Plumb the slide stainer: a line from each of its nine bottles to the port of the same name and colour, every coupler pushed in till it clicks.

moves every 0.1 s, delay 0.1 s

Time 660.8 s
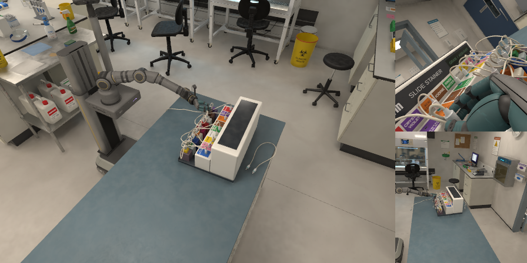C546 R514743534597507476476498403009t513528604i520549605m505549605e402718588

R500499500
hold
hold
hold
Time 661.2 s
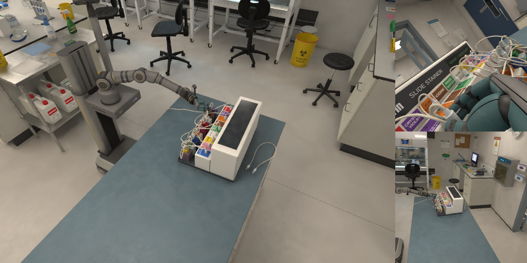C546 R514743535597507476476498403009t513528604i520549605m505549605e402718588

hold
hold
R499501499
R499503499500499501500
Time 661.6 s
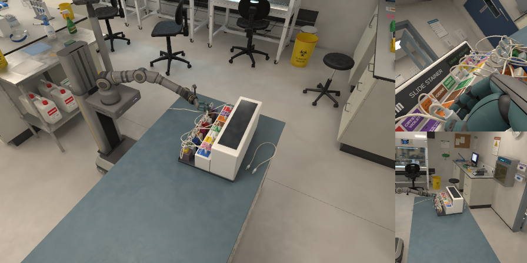C546 R514743535597507476476498403009t513528604i520549605m505549605e402718588

R498505500
R498506500
R498507500501500501500
R499507500
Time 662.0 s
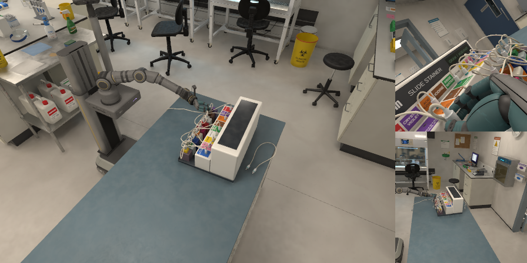C546 R514744535597508477477497403009t513528604i520549605m506549605e402718588

R499507500
R499507500
R499507499
R499507499
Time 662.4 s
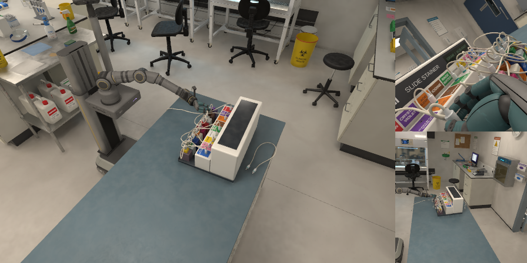C546 R513746535597508477477498403009t513528604i520549605m506549605e402719588

R500506499
hold
hold
hold
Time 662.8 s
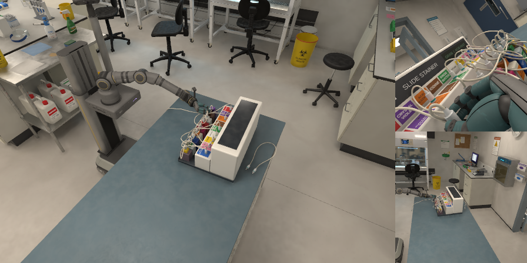C546 R513748535597508477477498403009t513528604i520549606m506549605e403720588

hold
hold
hold
R499501499
